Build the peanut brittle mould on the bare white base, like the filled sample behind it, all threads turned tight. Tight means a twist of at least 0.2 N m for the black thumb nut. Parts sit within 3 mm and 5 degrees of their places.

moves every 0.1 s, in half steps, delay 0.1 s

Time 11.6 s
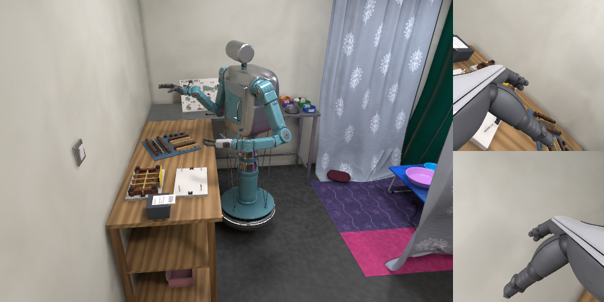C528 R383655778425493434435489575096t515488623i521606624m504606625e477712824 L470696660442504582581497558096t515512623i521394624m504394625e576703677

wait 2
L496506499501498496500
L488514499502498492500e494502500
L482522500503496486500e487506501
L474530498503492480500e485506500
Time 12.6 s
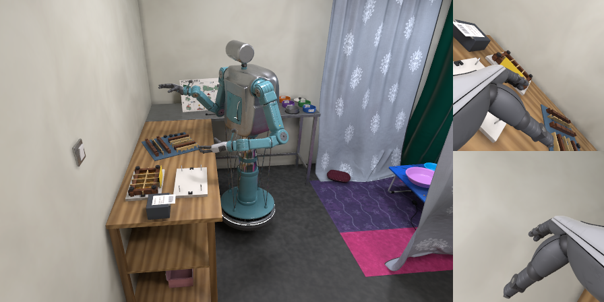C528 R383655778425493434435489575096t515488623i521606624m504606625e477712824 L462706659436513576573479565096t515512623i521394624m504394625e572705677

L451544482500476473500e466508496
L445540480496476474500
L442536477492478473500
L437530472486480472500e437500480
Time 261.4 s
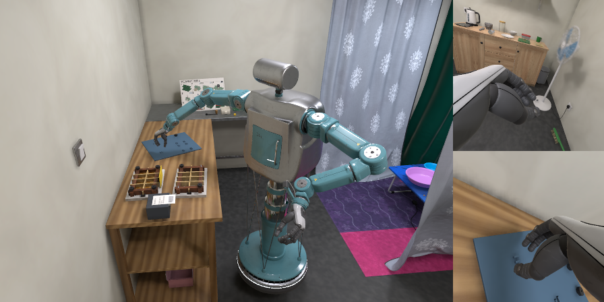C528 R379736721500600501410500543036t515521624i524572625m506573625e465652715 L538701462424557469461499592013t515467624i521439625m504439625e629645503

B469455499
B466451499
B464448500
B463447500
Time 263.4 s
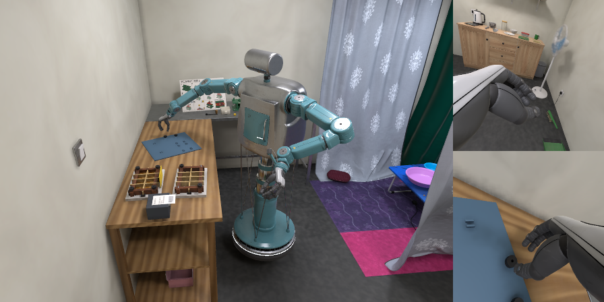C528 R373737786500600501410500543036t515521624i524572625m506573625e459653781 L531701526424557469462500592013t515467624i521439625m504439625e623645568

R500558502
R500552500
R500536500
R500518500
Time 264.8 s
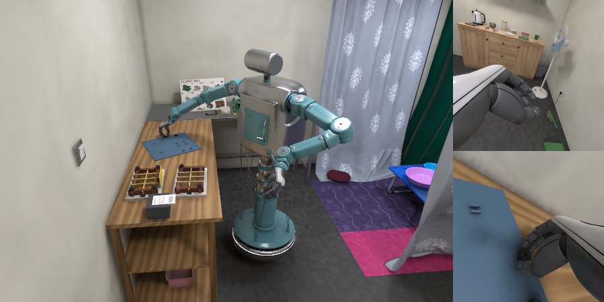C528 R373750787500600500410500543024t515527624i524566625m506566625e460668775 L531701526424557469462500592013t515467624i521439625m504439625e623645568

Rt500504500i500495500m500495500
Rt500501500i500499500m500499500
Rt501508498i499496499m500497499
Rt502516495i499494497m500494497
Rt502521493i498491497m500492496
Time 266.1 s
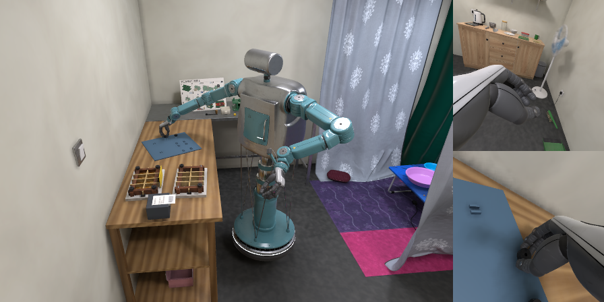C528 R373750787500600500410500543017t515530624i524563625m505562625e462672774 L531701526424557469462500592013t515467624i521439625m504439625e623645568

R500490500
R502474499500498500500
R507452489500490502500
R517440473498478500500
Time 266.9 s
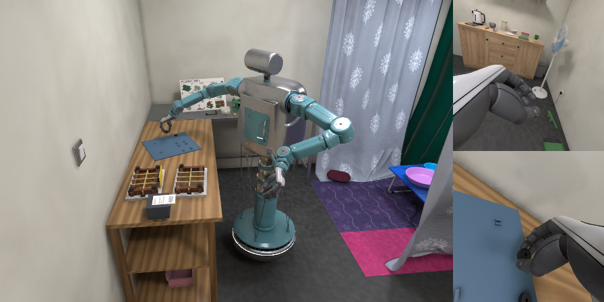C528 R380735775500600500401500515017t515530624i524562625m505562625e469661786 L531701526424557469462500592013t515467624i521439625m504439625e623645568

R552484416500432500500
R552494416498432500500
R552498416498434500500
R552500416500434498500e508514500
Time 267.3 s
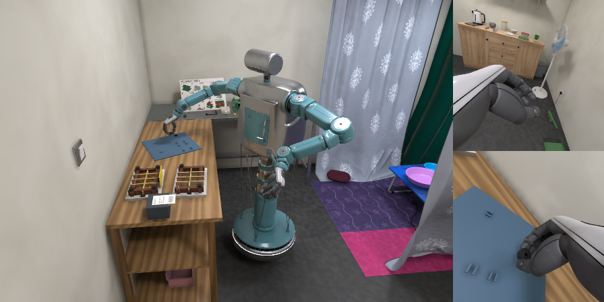C528 R390732758499600500405500468017t515530624i524562625m505563625e476659791 L531701526424557469462500592013t515467624i521439625m504439625e623645568

R552502416500432498500
R550502414498432500500
R550500414498432500500
R550502416498434500500
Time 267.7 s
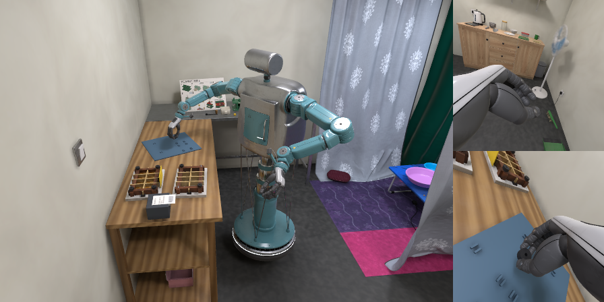C528 R400732743499600501427500432017t515530624i524562625m505563625e477661791 L531701526424557469462500592013t515467624i521439625m504439625e623645568

R550500416498434500500
R550500416500434498500e460488480
R550500414500434498500e449484473
R550502418500434500500e447488466
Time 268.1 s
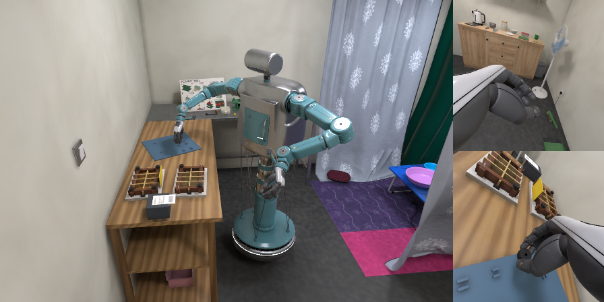C528 R411732723500600501472501404017t515530624i524562625m505563625e471660788 L531701526424557469462500592013t515467624i521439625m504439625e623645568

R549500421498436500500e455502464
R548498425498440500500
R546500423499440498500
R548500417500436500500
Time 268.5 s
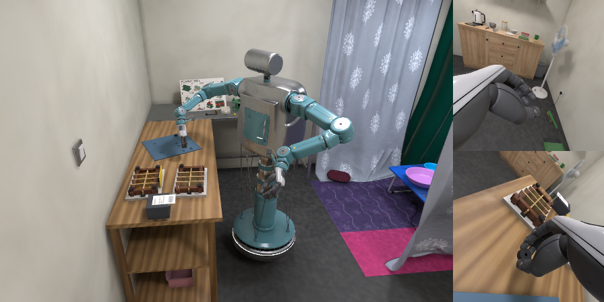C528 R422732707500600500516500401017t515530624i524562625m505563625e462661780 L531701526424557469462500592013t515467624i521439625m504439625e623645568

R548498415500434500500
R550498414500434500500
R550500414500434500500
R548500415500436500500
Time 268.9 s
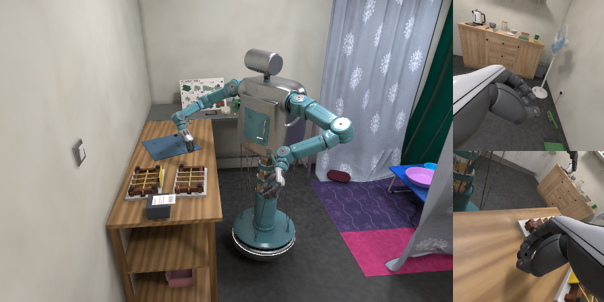C528 R432732689500600500560500420017t515530624i524562625m505563625e456675766 L531701526424557469462500592013t515467624i521439625m504439625e623645568

R550498416500436500500
R550500416500434500500
R550502418500434500500
R546504425500442500500
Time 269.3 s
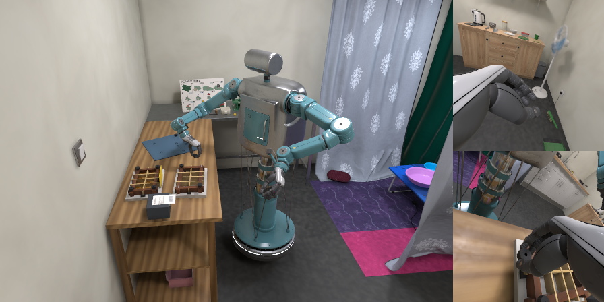C528 R442732672500600500590500456017t515530624i524562625m505563625e451683745 L531701526424557469462500592013t515467624i521439625m504439625e623645568

R539504435500450500500
R529506452500464500500
R518508468500476500500
R510506486
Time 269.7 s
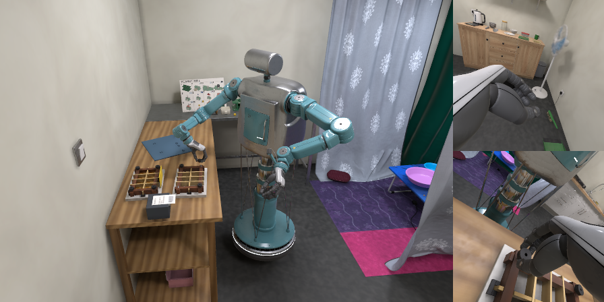C528 R450733660499600500599501487017t515530624i524562625m505563625e450685725 L531701526424557469462500592013t515467624i521439625m504439625e623645568

R503504497
R500500500500500500500
Rt500519494
hold
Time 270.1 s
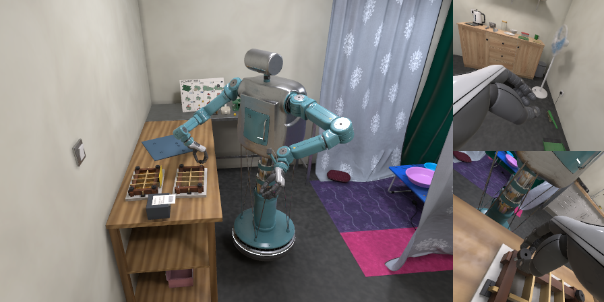C528 R450734659500600500600500490017t515530624i524562625m505563625e451686722 L531701526424557469462500592013t515467624i521439625m504439625e623645568

hold
hold
R500504500
R502508500498500500500
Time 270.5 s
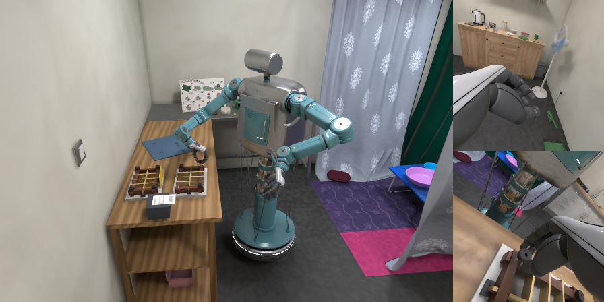C528 R450734659500600500600500490017t513530624i524562625m505563625e451686722 L531701526424557469462500592013t515467624i521439625m504439625e623645568

R502510499
R502510499
R502510500t503519494
R502512500
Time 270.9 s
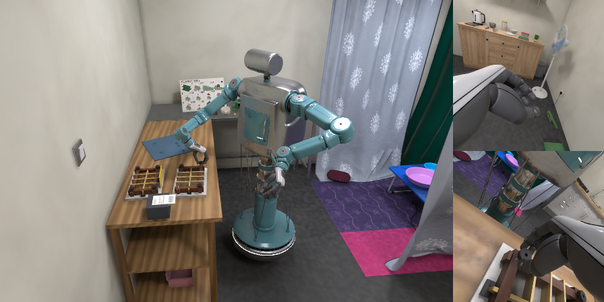C528 R451736658500600499600500490017t513530624i524562625m505563625e451686722 L531701526424557469462500592013t515467624i521439625m504439625e623645568

R500512500
R500512500
R500512500
R500510500
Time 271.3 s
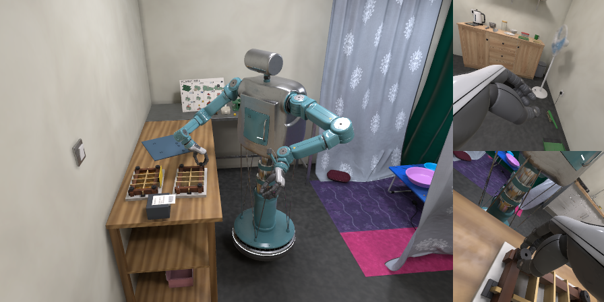C528 R451738659500600499600500490017t514530624i524562625m505563625e452687722 L531701526424557469462500592013t515467624i521439625m504439625e623645568

R500506500
hold
hold
R500500498500510500500t503521493i498488496m500490496
R500500500500522500500
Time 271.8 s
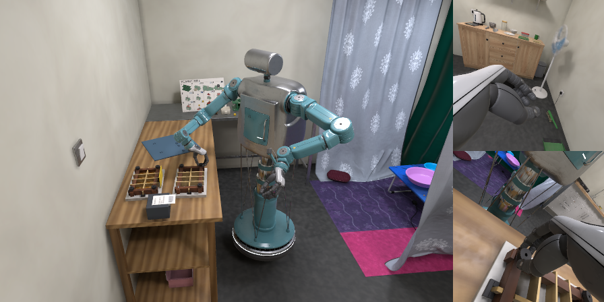C528 R451739659500600499600500490017t514530624i524562625m506563625e452687722 L531701526424557469462500592013t515467624i521439625m504439625e623645568

R500500500500542500500
R500502500500560500500
R500502500500580500500
R500502500500594500500
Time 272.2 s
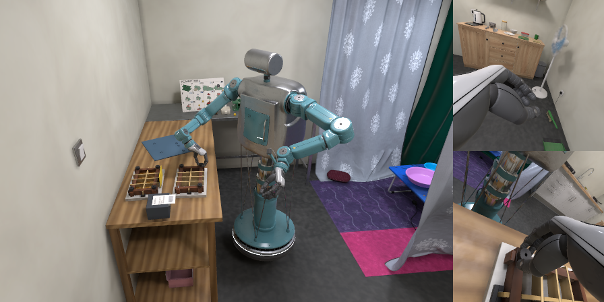C528 R451739659500600500593500463017t514530624i524562625m506563625e453689729 L531701526424557469462500592013t515467624i521439625m504439625e623645568

R502502500500602500500
R502502500500604500500
R502502499498604500500
R502502499498602500500
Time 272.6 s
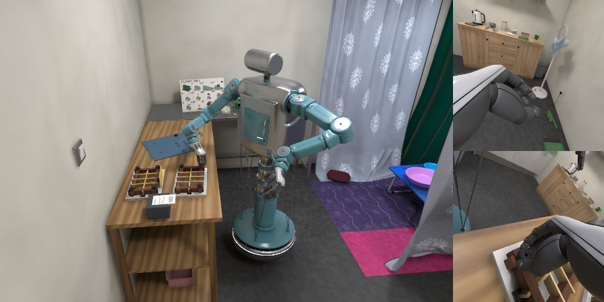C528 R451739659500600500548500412017t514530624i524562625m506563625e460692745 L531701526424557469462500592013t515467624i521439625m504439625e623645568

R502502499500602500500
R502502499500604498500e580554501
R502502499500604500500
R502502499500604500500
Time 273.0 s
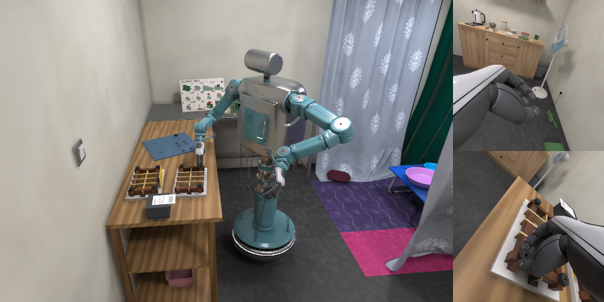C528 R451739658500600500477500403017t514530624i523562625m506562625e472699752 L531701526424557469462500592013t515467624i521439625m504439625e623645568

R500502498502604500500
R500502498502606500500
R503502497502606500500e572534409
R503502497502602499500e525514418
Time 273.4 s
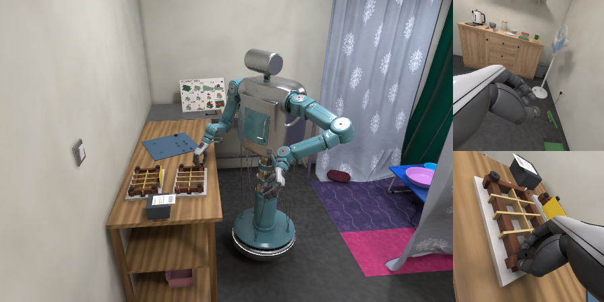C528 R451739658500600499417500444017t513530624i523562625m506562625e492711740 L531701526424557469462500592013t515467624i521439625m504439625e623645568

R500502498502588500500t505522493e506506425
R500502498502570500500
R502500499502540500500
R503500497502516499500
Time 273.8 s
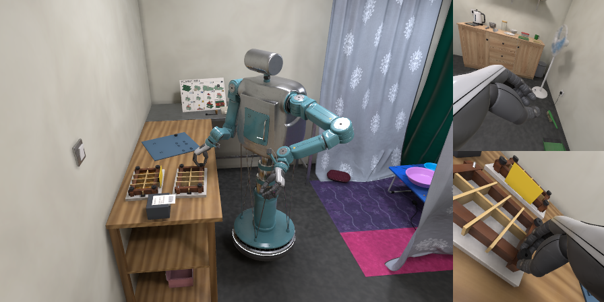C528 R451739658500600499400500503017t514530624i523562625m506563625e497713725 L531701526424557469462500592013t515467624i521439625m504439625e623645568

hold
hold
hold
Rt502511497i499494498m500495498
Rt500499500i500499500m500499500
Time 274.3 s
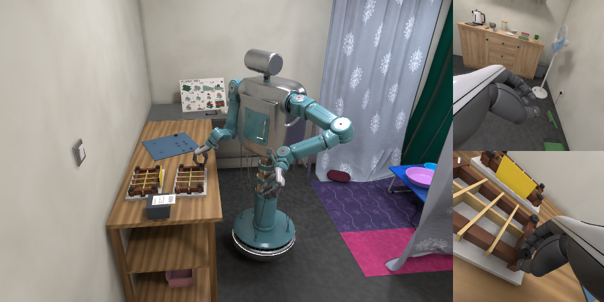C528 R451739658500600500401500510018t514530624i524562625m506563625e498714722 L531701526424557469462500592013t515467624i521439625m504439625e623645568

R502502499500498500500i500501500m500501500
R502502499500494500500t500498500i500502500m500501500
R502502499500480498500t500499500i500502500m500502500
R502500499500464498500t500498500i500503500m500503500
R500500500500436500500t501496500i500505500m500505500e463490567
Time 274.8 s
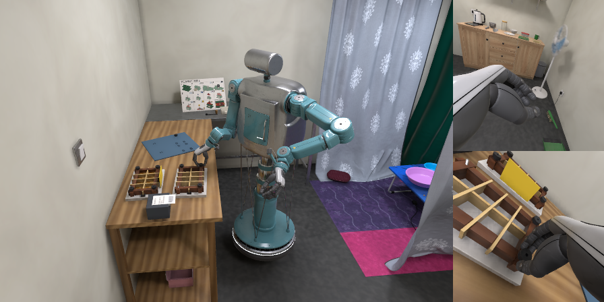C528 R451740658500600500400500501022t514528624i524565626m506565626e497714724 L531701526424557469462500592013t515467624i521439625m504439625e623645568

R500502500500412500500m501505500
R500502502500396500500
R500500502500392500500m501500500
R500498502498390500500t501500500
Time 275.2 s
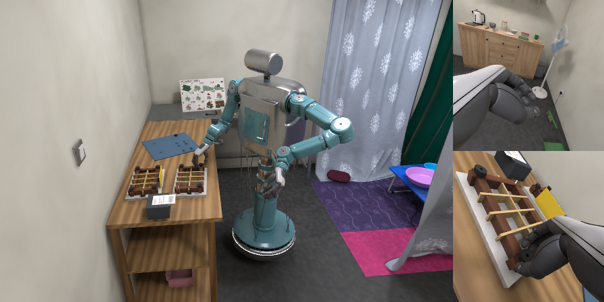C528 R451740658500600500419500442031t514524624i524569626m506571626e487710740 L531701526424557469462500592013t515467624i521439625m504439625e623645568

R500498502498388500500
R499500504499388498500
R495500503500390498500
R494498500500390500500
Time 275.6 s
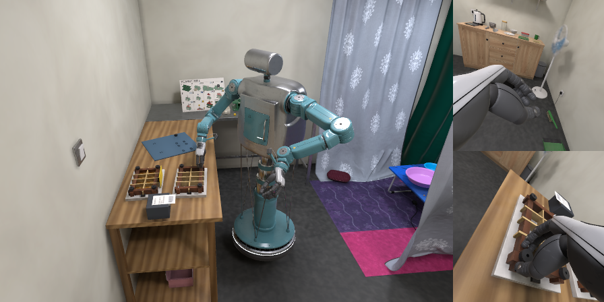C528 R452740659500600500484500401030t515524624i524569626m507569626e468696753 L531701526424557469462500592013t515467624i521439625m504439625e623645568

R494498500498390500500
R496498499499390498500
R498498500499390498500
R499498498498388500500
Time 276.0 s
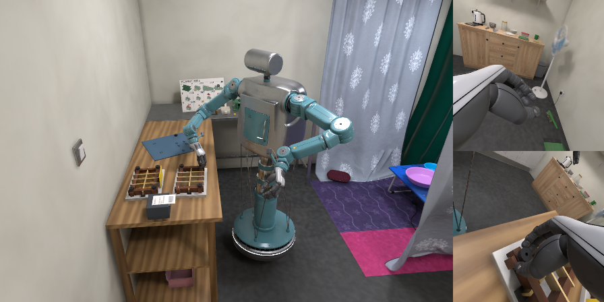C528 R451740659500600500558500418030t515524624i524569626m507569626e455686746 L531701526424557469462500592013t515467624i521439625m504439625e623645568

R499500498500392500500
R500500498500408500500
R500498498500428500500
R500498500500458500500
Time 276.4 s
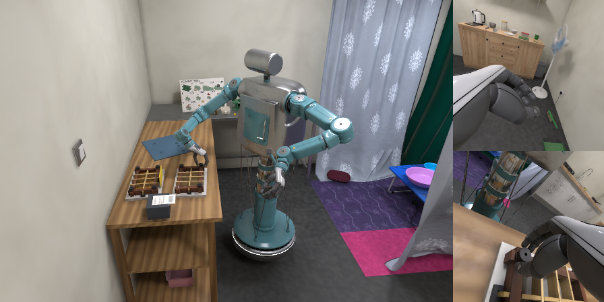C528 R451740658501600499597499475030t515524624i524569626m507569626e450685728 L531701526424557469462500592013t515467624i521439625m504439625e623645568

hold
hold
hold
Rt500505500i500494500m500494500
R500502500501502502500
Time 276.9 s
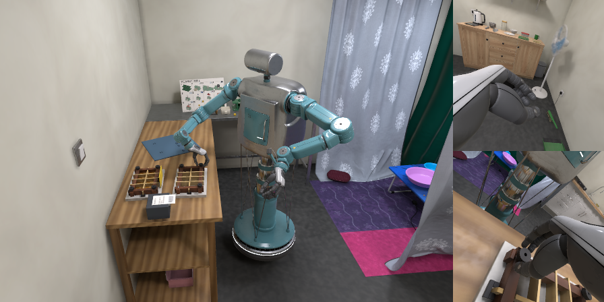C528 R451739658501600500599499487030t515524624i524569626m507569626e449684723 L531701526424557469462500592013t515467624i521439625m504439625e623645568

Rt500505500i500494500m500494500
Rt500504500i500494500m500494500
R498500500500504500500t500501499i500498499m500499499
R498500500500508500500t501509498i499495498m499496498
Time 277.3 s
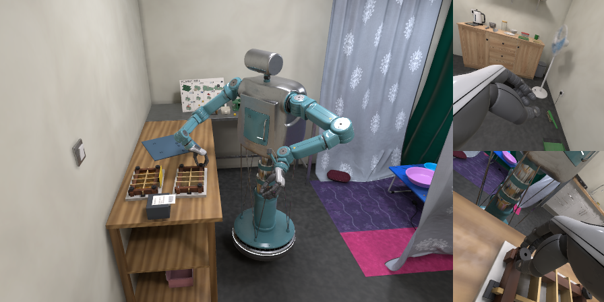C528 R451740658500600500599500486021t515528625i524564626m507564626e449684723 L531701526424557469462500592013t515467624i521439625m504439625e623645568

R498500500500518500500t502517495i498491497m499492496
R498500500500532500500t502522493i498488496m499489495
R500500500500558500500
R500500500500580500500t502521493i498487496m500489496
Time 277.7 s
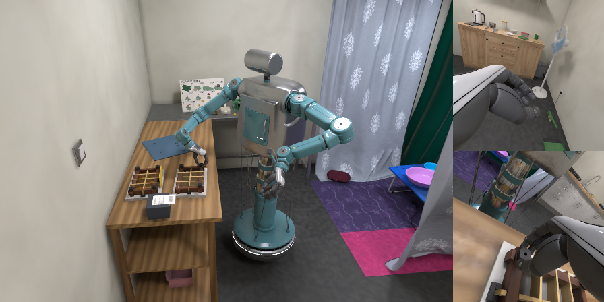C528 R451740658500600500596500474018t515530624i524563626m506563625e449684726 L531701526424557469462500592013t515467624i521439625m504439625e623645568

R500500502500598500500
R500500502500606500500
R501500502500610502500i498488496
R502500500498612501500
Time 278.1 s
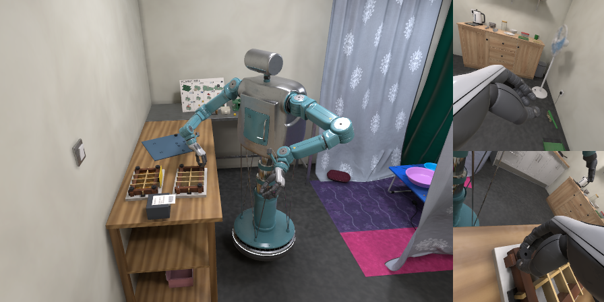C528 R451740658500600501568501427017t515530624i524563625m507562625e453686743 L531701526424557469462500592013t515467624i521439625m504439625e623645568

R502500500498612500500e551528550
R502500500498612500500
R502502499500612500500
R502500499500612500500
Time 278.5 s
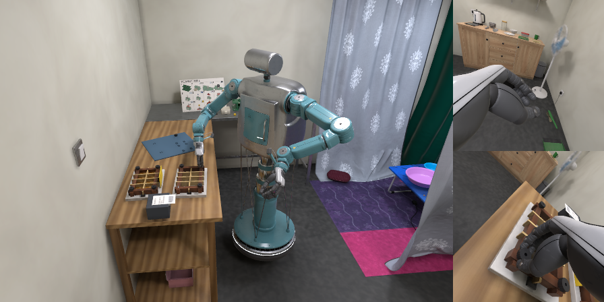C528 R451740659500600500486500401017t514530624i524562625m507562625e463691754 L531701526424557469462500592013t515467624i521439625m504439625e623645568

R502500499500614500500
R502500499500614500500
R502500499502614500500
R502500499502610500500t505522492m499489495
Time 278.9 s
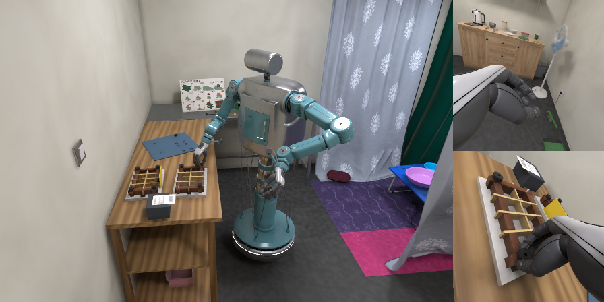C528 R451740659501600499420500440017t514530624i524562625m507562625e481706745 L531701526424557469462500592013t515467624i521439625m504439625e623645568

R503500497502594500500
R503500497502572500500
R503500497502542500500
hold
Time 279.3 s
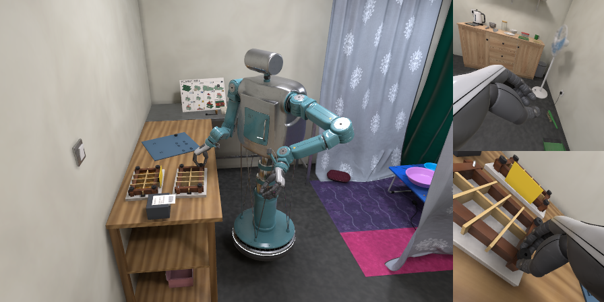C528 R451740659500600499400500497017t515530624i524562625m506562625e495713726 L531701526424557469462500592013t515467624i521439625m504439625e623645568

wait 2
Rt502511497i499494498m500495498
Rt499500500i500499500m500499500
Rt500499500i500501500m500501500
Rt500499500i500502500m500502500
Rt501499500i500502500m500502500
